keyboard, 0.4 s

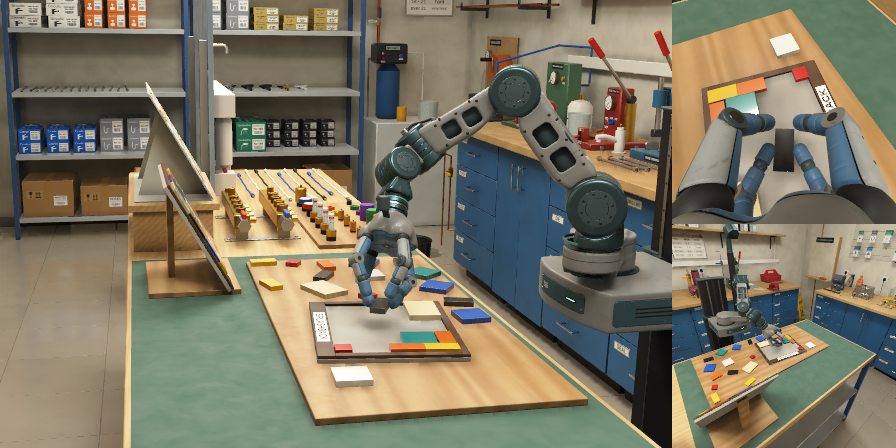R 86 479 1599, -14 77 -63, -57 46 69, 42, tips 0 -29 158, 29 0 157, 0 31 158, -31 0 158. Base. Camera 563, 0 22 98, 100 -1 0

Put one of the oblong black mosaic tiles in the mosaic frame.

> a3 f6 s69 q13 x15 middle 0 -1 0 ring 1 0 -1
